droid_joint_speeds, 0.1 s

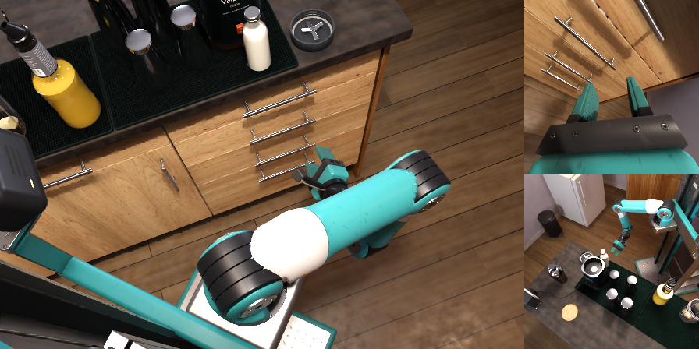R joints 35 95 112 -78 -20 12, 621 -73 130, 70 63 -33, 58 -24 78, 46. Torso joints 735. Camera 130 -258 1238, 33 25 -91, 43 -90 -9

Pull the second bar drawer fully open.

[-0.54, 0.09, -0.36, 0.11, -0.37, -0.22, 0.51, -0.001]
